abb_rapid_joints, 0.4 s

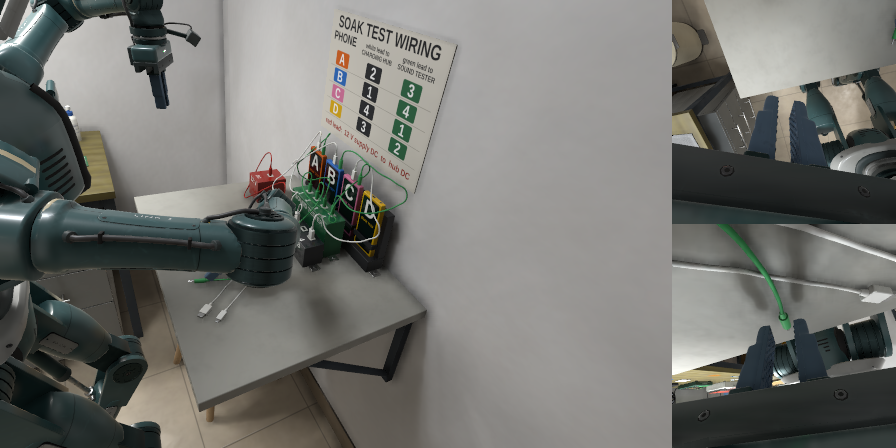R joints 85 23 -109 86 -53 79 -110, 348 -48 33, -62 18 -77, -28 -96 0, 20. L joints 135 62 -102 124 -59 98 -143, 329 232 312, 6 -3 -100, -43 -90 0, 13. Torso joints 411. Base. Camera 192 -689 606, 49 68 -55, 85 -51 14
T_ROB_R: MoveAbsJ [84.8,22.6,-109.2,86.4,-53.3,78.7,-110.0], vmax, fine, tool0;
T_ROB_R: g_MoveTo 19.5;
T_ROB_L: MoveAbsJ [134.8,61.6,-101.6,123.8,-59.4,98.3,-142.7], vmax, fine, tool0;
T_ROB_L: g_MoveTo 12.7;
Set_torso [410.7];
Set_base [0.0,0.0,0.0];

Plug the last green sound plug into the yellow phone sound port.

T_ROB_R: MoveAbsJ [83.0,22.9,-110.0,88.6,-55.1,75.6,-108.3], vmax, fine, tool0;
Set_base [-0.1,-0.1,0.0];
